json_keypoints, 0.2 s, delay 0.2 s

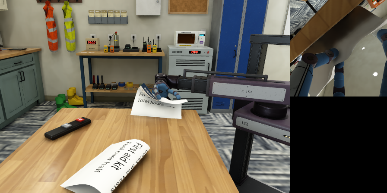R 469 -331 947, 73 67 -10, -17 33 93, 50, tips 0 -9 147, 70 40 147, -8 6 148. Camera 1148 289 1260, -65 -69 -31, -73 68 1
{"arm": {"points": [380.6, -411.2, 959.3, 474.4, -342.1, 914.1, 462.8, -319.2, 979.4], "thumb": [0.0, -8.8, 147.0], "index": [69.5, 40.2, 146.7], "middle": [-8.1, 5.9, 147.9]}}

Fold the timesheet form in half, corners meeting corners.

{"arm": {"points": [378.8, -414.6, 952.6, 469.6, -345.5, 902.1, 462.3, -322.9, 965.7], "thumb": [0.0, -7.3, 146.3], "index": [69.9, 40.3, 146.7], "middle": [-6.4, 4.2, 146.9]}}
